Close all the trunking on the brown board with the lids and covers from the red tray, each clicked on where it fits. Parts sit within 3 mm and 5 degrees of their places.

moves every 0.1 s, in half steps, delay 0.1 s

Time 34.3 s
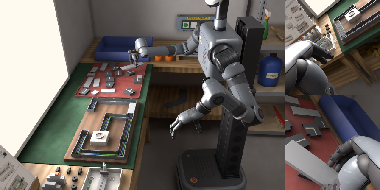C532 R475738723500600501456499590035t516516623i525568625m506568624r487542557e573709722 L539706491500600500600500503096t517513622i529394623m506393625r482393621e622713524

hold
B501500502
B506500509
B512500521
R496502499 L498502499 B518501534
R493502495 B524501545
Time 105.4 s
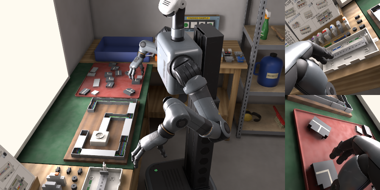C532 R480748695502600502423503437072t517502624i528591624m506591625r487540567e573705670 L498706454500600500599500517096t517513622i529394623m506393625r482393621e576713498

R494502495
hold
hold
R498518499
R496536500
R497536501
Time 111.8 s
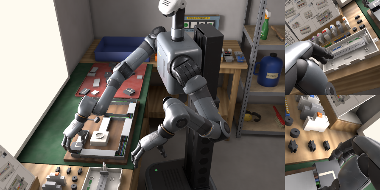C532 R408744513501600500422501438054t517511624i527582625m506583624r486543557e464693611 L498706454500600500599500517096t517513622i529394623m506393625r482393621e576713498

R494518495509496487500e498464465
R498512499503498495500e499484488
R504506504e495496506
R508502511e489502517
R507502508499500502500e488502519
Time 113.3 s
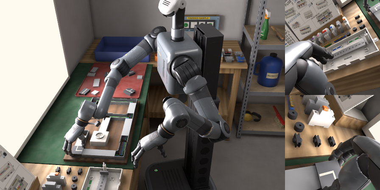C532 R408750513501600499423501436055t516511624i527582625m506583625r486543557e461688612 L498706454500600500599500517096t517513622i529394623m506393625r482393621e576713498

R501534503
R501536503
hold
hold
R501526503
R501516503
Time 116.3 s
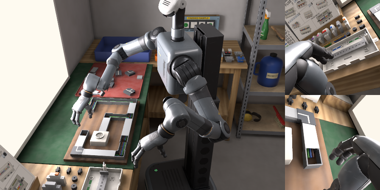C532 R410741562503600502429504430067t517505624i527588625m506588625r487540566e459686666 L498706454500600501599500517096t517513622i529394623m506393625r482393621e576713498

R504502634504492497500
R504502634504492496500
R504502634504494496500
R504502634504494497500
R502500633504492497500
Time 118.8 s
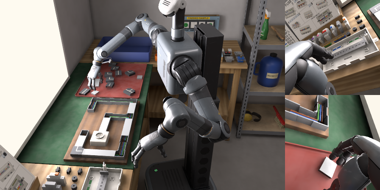C532 R414748668508599512444514418066t517505624i527588625m506588625r487540566e495654709 L498706454500600500599500517096t517513622i529394623m506393625r482393621e576713498

Re520542505
Re522548505
Re521552502
Re521556499
Re521562495
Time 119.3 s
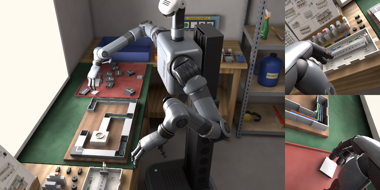C532 R414748668508599511444514418066t517505624i527588625m506588625r487540566e501666710 L498706454500600501599500517096t517513622i529394623m506393625r482393621e576713498

R500500500e522566491
R501500503e520562488
Re511536492
hold
hold
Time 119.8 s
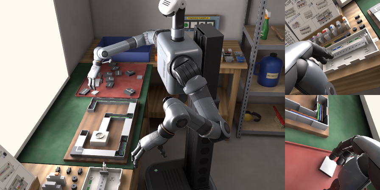C532 R414748668508599511444514418066t517505624i527588625m506588625r487540566e506681708 L498706454500600500599500517096t517513622i529394623m506393625r482393621e576713498

hold
R505512507t500504500i500495500m500495500
R509522513
R506522510i500495500m500495500
R503516504t500503500i500495500m500495500
R504510509t500504500
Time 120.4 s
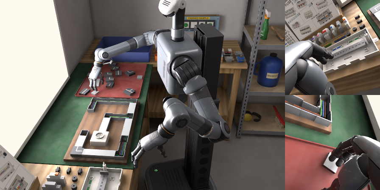C532 R416751670508599511444514418058t517508624i527584625m506584625r487540566e507682708 L498706454500600500599500517096t517513622i529394623m506393625r482393621e576713498

R507502517m500498500
R504498513t500499500
R502496505t500508499i500496499m500496499r500500499
R500484500t500501500i500501500m500500499r500500501
R497470496t500508499i500497500m500497499r500500499
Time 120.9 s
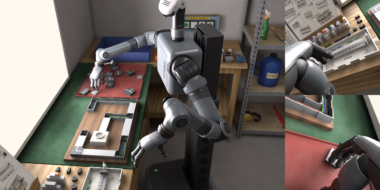C532 R417752673508599511444514418051t517512624i526579625m506580625r487540566e508681709 L498706454500600500599500517096t517513622i529394623m506393625r482393621e576713498

R490478484494500504500t500498500i500502500m500502500r500500501
R481494468487500509500i500501500
R475504460483500512500m500502501
R476506463484500510500
R485504477490500506500
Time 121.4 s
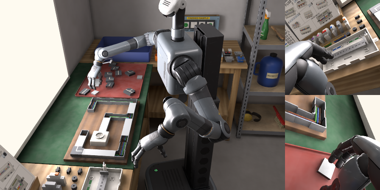C532 R413748666502600504444504417049t517514623i527580624m506580624r487540567e507684708 L498706454500600500599500517096t517513622i529394623m506393625r482393621e576713498

hold
hold
hold
hold
R496508494503502499500
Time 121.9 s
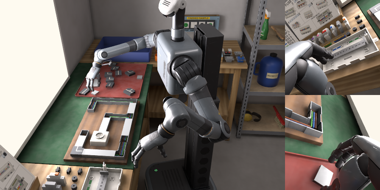C532 R411749663500600499444499417050t517513623i527580625m506580625r487540567e507686707 L498706454500600500599500517096t517513622i529394623m506393625r482393621e576713498

R495518488505502498500
R497526492
R498528499
R500528500
R500526500
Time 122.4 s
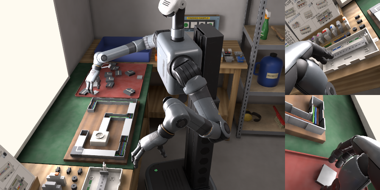C532 R410754662501600502443502418050t517513623i527580625m506580625r487540567e505688705 L498706454500600500599500517096t517513622i529394623m506393625r482393621e576713498

R500516500
hold
hold
R502506501
hold
R502508501503500499500m500501500
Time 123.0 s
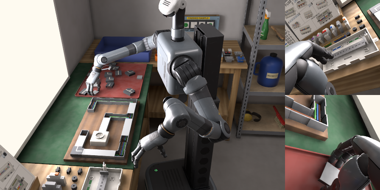C532 R410757662500600501443501418049t517513623i527579624m506580624r487540567e505690704 L498706454500600500599500517096t517513622i529394623m506393625r482393621e576713498

R502512501i500501500
Ri500502501
hold
hold
Rt500505500i500495500m500495500
hold
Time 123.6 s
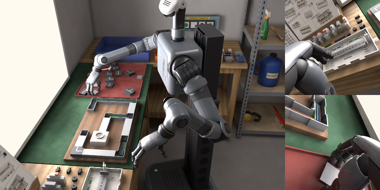C532 R410757662499600501443501418050t517513623i526579625m506580624r487540567e505690704 L498706454500600501599500517096t517513622i529394623m506393625r482393621e576713498

Rt500505500m500495500
Rt500504500i500495500m500495500
Rt500504500m500495500
Rt500504500i500495500m500495500
Rt500499500m500501500
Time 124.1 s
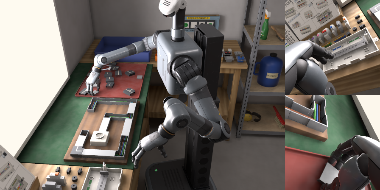C532 R409757661499600501443500418040t517518624i526577625m506573625r487540567e505690704 L498706454500600501599500517096t517513622i529394623m506393625r482393621e576713498

hold
Ri499495500
Rt500501500i500499500m500499500
Rt501513498i499493499m500493498r500500498
Rt502526494i499487497m500487496r500500497
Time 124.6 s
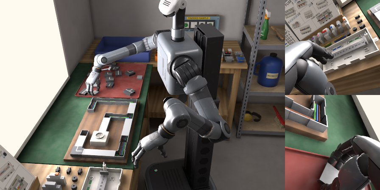C532 R409757661499600501443500418041t517518624i526577625m506574625r487540567e505690704 L498706454500600501599500517096t517513622i529394623m506393625r482393621e576713498

Rt503534489i499481496m500483494
Rt502531490r500500497
R503498504502502496500t503531490i499482496m500482494r500500497
R503474504502504496500r500500497
R502446487503518499500r500500497
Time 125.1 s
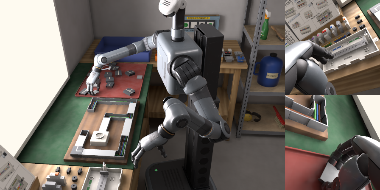C532 R410756662501600502442502418035t516522623i526574624m506573624r487540562e505690704 L498706454500600501599500517096t517513622i529394623m506393625r482393621e576713498

R504428462502542501500
R508436435500560500500t504532489i499484496r500500497
R510456413497568501500
R509478403497574501500e498576459
R504490399499576502500r500501498e482600433
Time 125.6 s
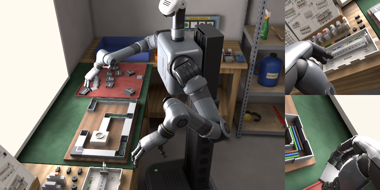C532 R412742647502600502412502453035t516522623i526573624m506573624r487540558e508688706 L498706454500600500599500517096t517513622i529394623m506393625r482393621e576713498

R504500399498574504500e468596417
R507506403498566504500
R508512414501552503500r500502499
R506520436502530501500
R502520461500512500500
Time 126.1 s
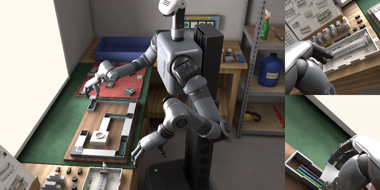C532 R413743621500600500400500509035t516522623i526573624m506573624r486542556e500711685 L498706454500600500599500517096t517513622i529394623m506393625r482393621e576713498

R501510485
hold
hold
R500502500
R501504498507498504500
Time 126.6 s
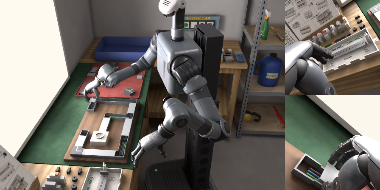C532 R413745618500600500401500512035t516522623i526573624m506573624r486543556e498714680 L498706454500600500599500517096t517513622i529394623m506393625r482393621e576713498

R505510498519492512500
R507512499520488513500
R505514498512492508500
R499512497
R496508496
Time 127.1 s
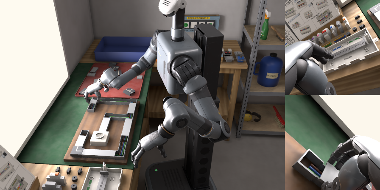C532 R414747618492599512401492506035t516522623i526573624m506573624r486543556e499713681 L498706454500600500599500517096t517513622i529394623m506393625r482393621e576713498

R495504497496500498500
R495504502488500496500
R497506505483500494500
R499508506482500491500
R498506504487500491500
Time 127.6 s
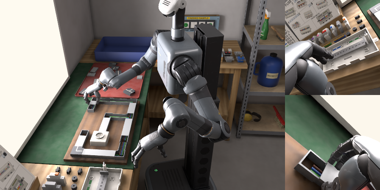C532 R413749618496600503400496506035t516521623i526573624m506572624r486543556e500714682 L498706454500600500599500517096t517513622i529394623m506393625r482393621e576713498

R499502502494500495500e496496507
hold
hold
hold
R499518502
